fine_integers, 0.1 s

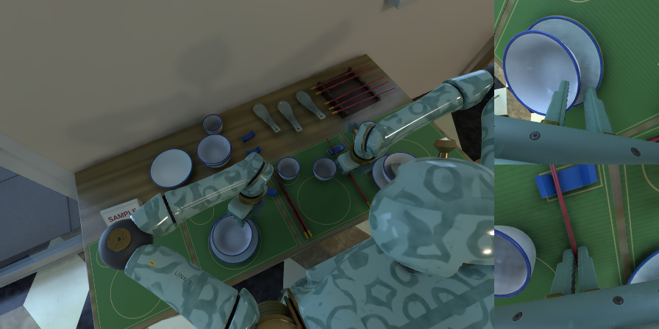R 426 -164 17, 6 0 -100, -2 -100 0, 6. L 408 204 67, -17 28 -94, 47 -82 -33, 22. Base. Camera 212 209 784, 44 -10 -89, -40 -91 -9
42568,-16400,1674,-31384,384,-1003,622,40751,20369,6670,-27170,-7290,1336,2151,0,0,0

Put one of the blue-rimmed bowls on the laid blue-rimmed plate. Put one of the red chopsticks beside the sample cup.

42615,-16401,1620,-31379,397,-988,1953,40729,20374,6709,-27160,-7288,1341,2602,-19,0,-4
